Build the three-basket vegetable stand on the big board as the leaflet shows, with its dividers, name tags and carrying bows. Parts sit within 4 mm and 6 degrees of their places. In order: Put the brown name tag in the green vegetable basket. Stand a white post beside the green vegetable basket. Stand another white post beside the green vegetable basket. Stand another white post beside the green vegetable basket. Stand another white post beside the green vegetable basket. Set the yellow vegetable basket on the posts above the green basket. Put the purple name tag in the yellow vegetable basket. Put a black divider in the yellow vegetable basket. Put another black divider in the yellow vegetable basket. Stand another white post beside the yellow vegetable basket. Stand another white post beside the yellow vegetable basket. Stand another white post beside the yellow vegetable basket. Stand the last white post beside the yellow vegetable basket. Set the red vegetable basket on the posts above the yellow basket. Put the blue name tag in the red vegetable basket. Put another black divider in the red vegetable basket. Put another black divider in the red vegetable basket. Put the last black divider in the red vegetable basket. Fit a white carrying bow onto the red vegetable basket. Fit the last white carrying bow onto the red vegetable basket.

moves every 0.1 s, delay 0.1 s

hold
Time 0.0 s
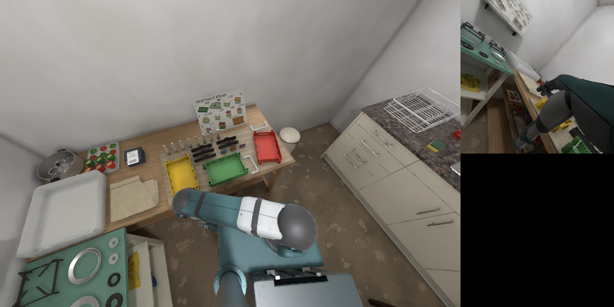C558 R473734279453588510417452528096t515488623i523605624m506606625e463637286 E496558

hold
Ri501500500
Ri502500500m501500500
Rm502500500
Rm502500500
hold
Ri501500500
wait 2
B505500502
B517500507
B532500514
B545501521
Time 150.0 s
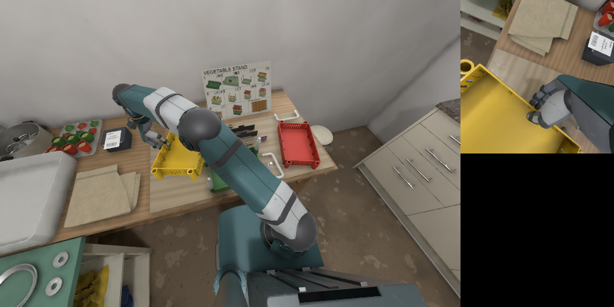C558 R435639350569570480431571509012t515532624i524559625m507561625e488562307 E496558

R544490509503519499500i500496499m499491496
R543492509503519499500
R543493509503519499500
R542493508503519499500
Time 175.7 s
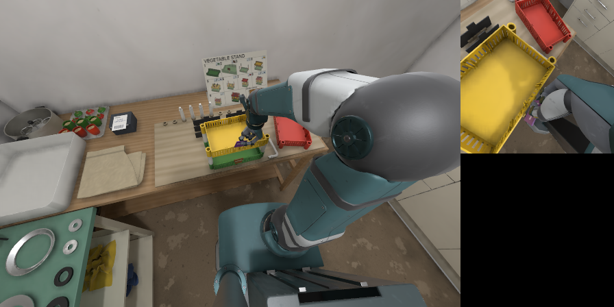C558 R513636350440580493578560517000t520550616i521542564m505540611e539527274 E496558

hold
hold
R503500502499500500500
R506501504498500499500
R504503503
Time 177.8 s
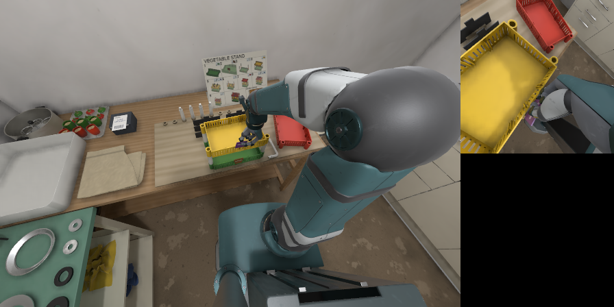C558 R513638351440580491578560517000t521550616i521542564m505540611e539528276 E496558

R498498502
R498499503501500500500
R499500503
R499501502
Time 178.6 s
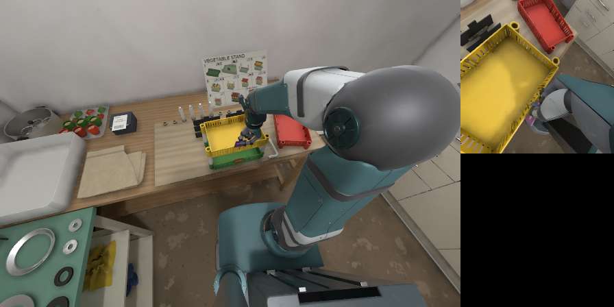C558 R512638352440580492578560518000t521550616i521542564m505540611e538528277 E496558

R502501499
R503500499
R503500500
R502500501
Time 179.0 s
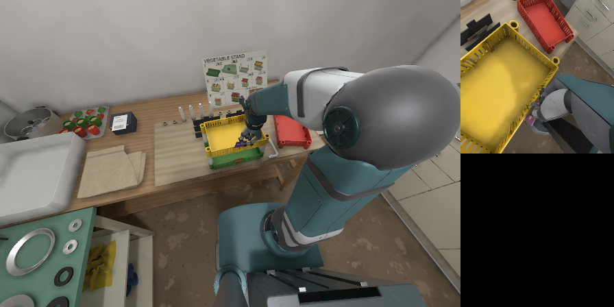C558 R513639351440580492578560518000t521550616i521542564m505540611e539528277 E496558

R500500502
hold
R500501501
R500502501
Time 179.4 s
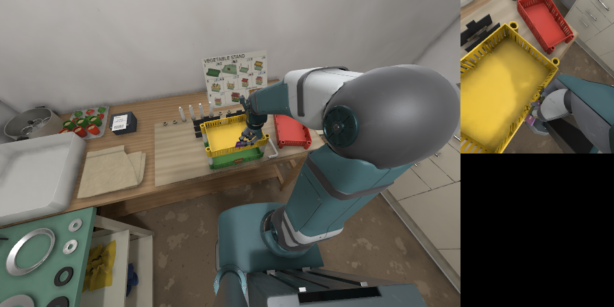C558 R513639352440580492578560518000t521550616i521542564m505540611e539528278 E496558

R500503501
R499504500499500500500
hold
R499502500498500500500
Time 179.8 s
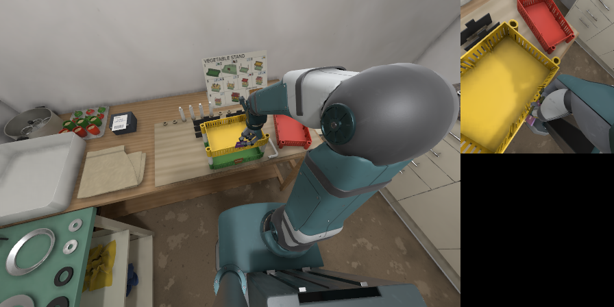C558 R513640352440580491578560517000t521550616i521542564m505540611e538528279 E496558

R499502500498500499500
R499503500498500499500
R500502500498500500500
R500501500
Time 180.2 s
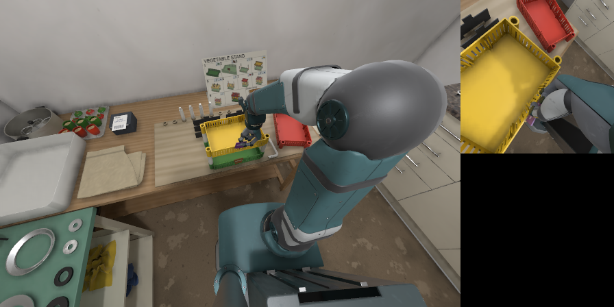C558 R513641352441580489578560516000t521550616i521542564m505540611e538529281 E496558

R500501500499500500500
hold
hold
Rt508501499m500502501
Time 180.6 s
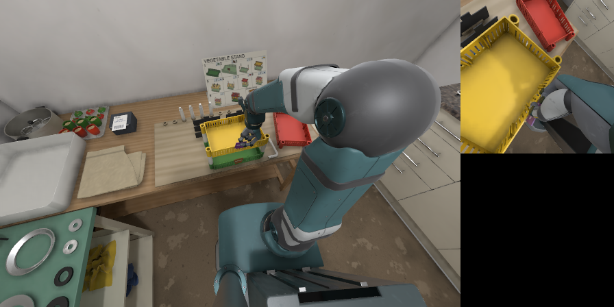C558 R513641352441580488578560515000t521550616i521542564m505540611e538529281 E496558

Rm500503502
Rm500504502
Rt507500500m500502501
Rt507500500m500499500
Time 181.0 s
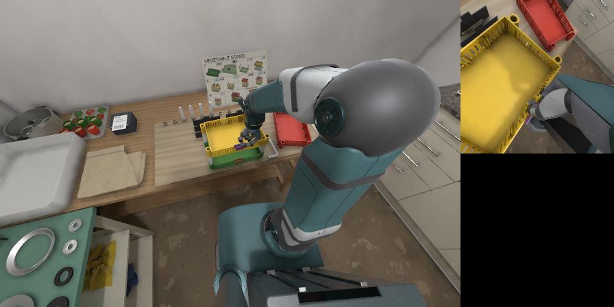C558 R513641352441580488579560515000t528551616i521542564m505543613e538529281 E496558

Rt506500499m500497498
Rt506500499
Rt505500499m500499499
Rt505500499
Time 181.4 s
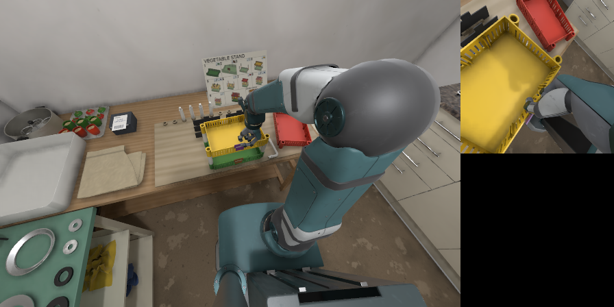C558 R513641352441580488578560515000t536550615i521542564m505541611e538529281 E496558

Rt504500499
Rt503500499
hold
R500498500t501500500
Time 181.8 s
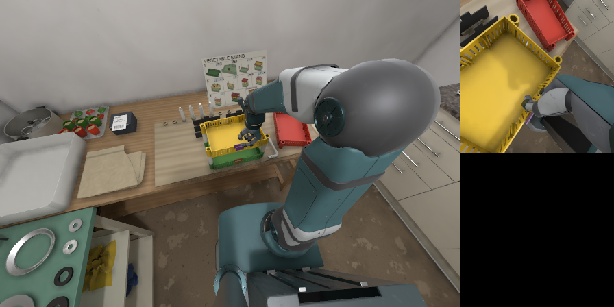C558 R513641352441580488578560515000t541550614i521542564m505541611e538529281 E496558

R500491499
R500482498
R498475501
R494474508500499500500
